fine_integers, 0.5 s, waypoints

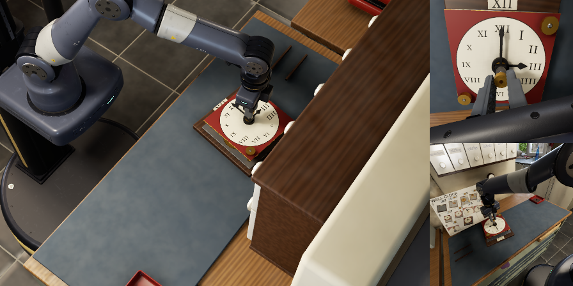R 565 212 124, 0 1 -100, -17 99 1, 18. Base. Camera 991 -560 1478, -28 41 -87, 81 59 1
56509,21183,12381,-2660,31303,99,1785,0,0,0

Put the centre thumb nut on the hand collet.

56431,21107,12069,-2638,31296,121,1195,0,1,4
